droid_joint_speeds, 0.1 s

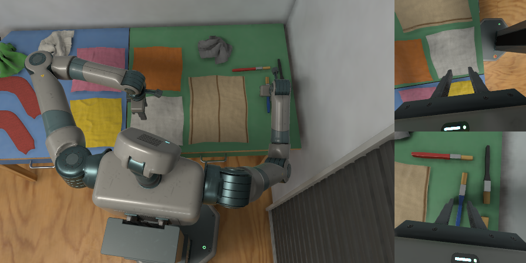R joints 21 29 -5 95 31 -92 1, 647 -411 838, 34 4 -94, 11 -99 0, 42. L joints 80 38 -88 137 81 -92 16, 410 137 1013, 0 0 -100, -99 -13 0, 50. Torso joints 807. Base. Camera -131 -153 2357, 34 4 -94, 13 -99 1

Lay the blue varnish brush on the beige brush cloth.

[0.00, 0.00, 0.00, -0.01, 0.00, 0.00, 0.00, 0.71, 0.00, 0.00, 0.00, 0.00, 0.00, 0.00, 0.00, 0.61, 0.000, 0.000, 0.000, 0.00]
